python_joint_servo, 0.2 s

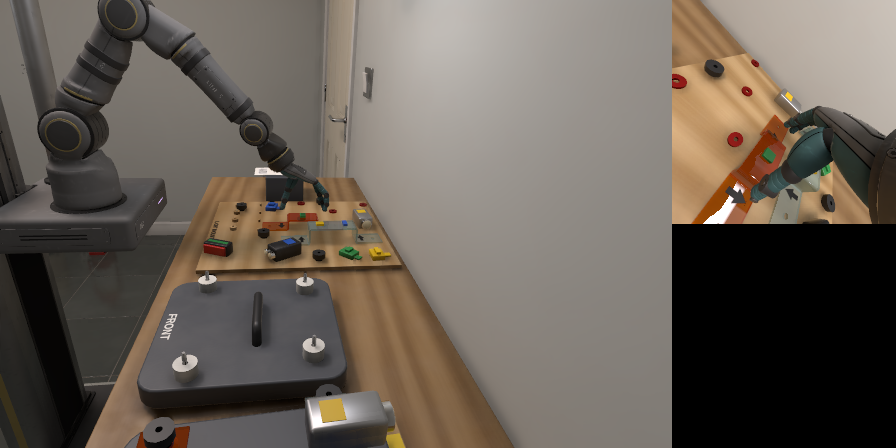R joints 0 25 -2 113 13 5 -13, 540 4 67, 0 0 -100, 100 0 0, 81, tips 12 -11 103, 18 90 104, 3 90 105. Torso joints 578. Base. Camera 478 -911 424, 14 90 -40, 99 -14 5
arm.servo_j([-0.003, 0.433, -0.029, 1.974, 0.219, 0.090, -0.226])
arm.gripper.move(0.081)
arm.move_thumb(0.012, -0.011, 0.103)
arm.move_index(0.018, 0.090, 0.104)
arm.move_middle(0.003, 0.090, 0.105)
torso.move(0.578)
base.move(0.000, 0.000, 0.000)

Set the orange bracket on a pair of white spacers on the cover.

arm.servo_j([0.018, 0.455, -0.008, 1.978, 0.221, 0.064, -0.234])
arm.move_thumb(0.012, -0.009, 0.104)
arm.move_index(0.018, 0.089, 0.104)
arm.move_middle(0.003, 0.089, 0.105)
